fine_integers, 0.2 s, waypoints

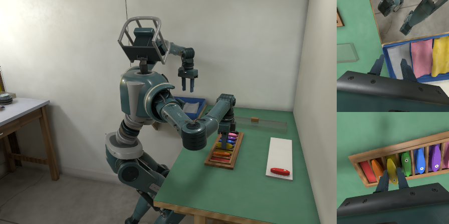R 278 -368 53, 0 -1 -100, 69 73 -1, 22. L 315 88 189, -1 -1 -100, -45 89 0, 45. Base. Camera -375 -1331 658, 34 87 -36, 93 -38 -3
27755,-36821,5274,11618,29184,-97,2214,31451,8813,18889,7279,-30493,88,4530,0,0,0

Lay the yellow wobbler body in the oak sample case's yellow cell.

27755,-36821,5074,11731,29156,-54,1938,31456,8806,18817,7279,-30493,87,4530,-20,-35,3
